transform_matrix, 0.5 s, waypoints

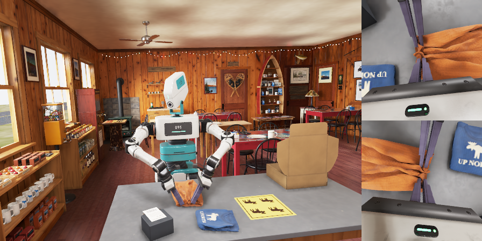R 571 -48 24, -7 45 -89, 100 -1 -8, 7. L 570 23 24, -7 -45 -89, -100 0 8, 6. Base. Camera 1858 -193 672, -98 12 -13, 13 99 -4
right matrix: 0.040 0.997 -0.065 0.571 0.892 -0.006 0.452 -0.048 0.451 -0.077 -0.889 0.024; gripper: 0.007
left matrix: 0.035 -0.997 -0.072 0.570 -0.892 0.002 -0.453 0.023 0.451 0.080 -0.889 0.024; gripper: 0.006
base: 0.000 0.000 0.000

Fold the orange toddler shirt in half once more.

right matrix: 0.042 0.996 -0.077 0.551 0.890 -0.002 0.455 -0.045 0.454 -0.088 -0.887 0.064
left matrix: 0.035 -0.997 -0.074 0.550 -0.891 0.002 -0.453 0.026 0.452 0.082 -0.888 0.064; gripper: 0.004
